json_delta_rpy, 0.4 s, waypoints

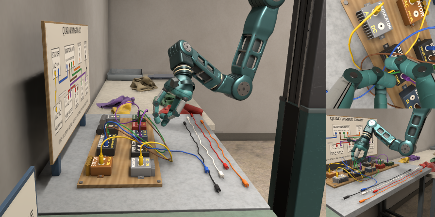R 453 181 1028, 43 17 -89, 57 -81 12, 14, tips 0 15 132, 14 8 153, -14 8 153. Base. Camera 551 1150 1310, -10 -97 -24, -100 9 3

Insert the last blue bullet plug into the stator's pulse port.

{"arm": {"position": {"x": -50.9, "y": 2.6, "z": -28.3}, "rotation": {"roll": 16.4, "pitch": 16.7, "yaw": -7.4}, "thumb": {"thumb_x": 0.0, "thumb_y": 0.3, "thumb_z": -1.5}, "index": {"index_x": -0.1, "index_y": 0.3, "index_z": 0.1}, "middle": {"middle_x": 0.1, "middle_y": 0.1, "middle_z": 0.0}}}
